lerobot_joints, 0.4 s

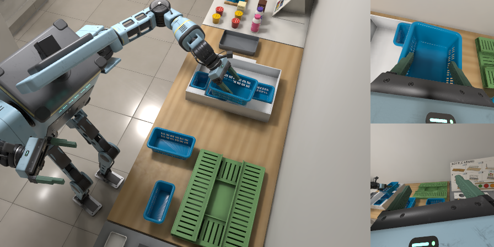R joints 37 91 31 144 69 -41 -131, 433 -256 397, 88 47 -7, 47 -88 2, 110. L joints 141 76 -112 102 -116 52 46, 615 488 151, 73 11 -67, 16 -99 1, 87. Torso joints 387. Base. Camera 961 -455 1258, -30 48 -82, 83 55 2
{"right_j1.pos": 36.9, "right_j2.pos": 91.2, "right_j3.pos": 31.2, "right_j4.pos": 143.5, "right_j5.pos": 68.9, "right_j6.pos": -40.7, "right_j7.pos": -130.7, "right_grip.pos": 100, "left_j1.pos": 141.4, "left_j2.pos": 75.8, "left_j3.pos": -111.7, "left_j4.pos": 102.1, "left_j5.pos": -116.4, "left_j6.pos": 51.5, "left_j7.pos": 46.0, "left_grip.pos": 79, "t1.pos": 386.8, "forward.pos": 0.0, "left.pos": 0.0, "turn_left.pos": 0.0}

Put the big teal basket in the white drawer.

{"right_j1.pos": 36.9, "right_j2.pos": 91.2, "right_j3.pos": 31.2, "right_j4.pos": 143.6, "right_j5.pos": 68.8, "right_j6.pos": -40.8, "right_j7.pos": -130.6, "right_grip.pos": 100, "left_j1.pos": 142.6, "left_j2.pos": 91.7, "left_j3.pos": -108.1, "left_j4.pos": 107.2, "left_j5.pos": -113.4, "left_j6.pos": 54.1, "left_j7.pos": 33.9, "left_grip.pos": 81, "t1.pos": 386.8, "forward.pos": 0.0, "left.pos": 0.2, "turn_left.pos": 0.0}
